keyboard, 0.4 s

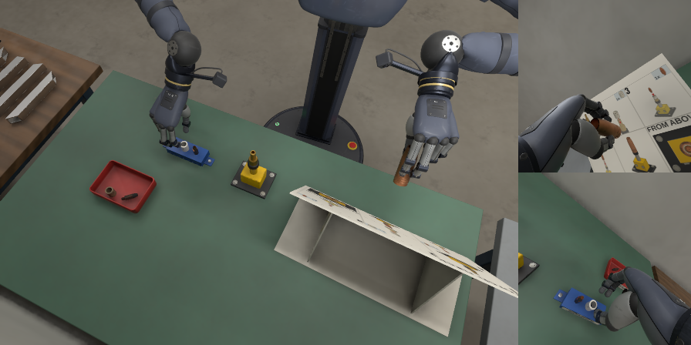R -200 743 486, 0 100 0, -48 0 -88, 30, tips 15 24 125, 23 69 125, 6 70 125, -10 40 66, -21 39 59. L 289 586 313, -10 88 -46, 17 47 86, 20, tips 14 -28 123, 25 -63 125, 6 -62 125, -10 -43 56, -22 -42 51. Camera 830, 0 89 45, 100 0 0

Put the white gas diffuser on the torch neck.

R> f32 L> x15 thumb 1 0 1 index -1 1 0
